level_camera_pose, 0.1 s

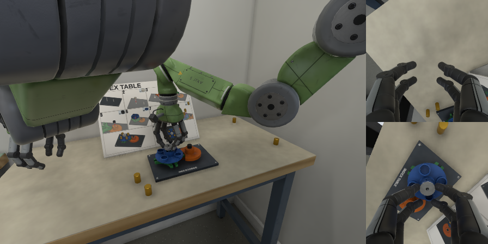R -52 294 535, 0 100 0, -86 0 51, 27, tips 19 -20 147, 18 23 147, -18 16 145, -18 -17 145. L -404 261 410, 0 100 0, 14 0 99, 43, tips 18 30 146, 18 -30 146, -18 -30 146, -18 30 146. Base. Camera 1183, -1 37 93, 100 3 0
R487573384500600500414500551027t500500500i500500500m500500500r500500500 L399565352500600500514500599043t500500500i500500500m500500500r500500500 B500500500

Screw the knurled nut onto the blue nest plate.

R488574383500600500441500581012t500503499i499494499m500501500r500498501 L399565353500600500514500599044i500500501m500500501r500500501
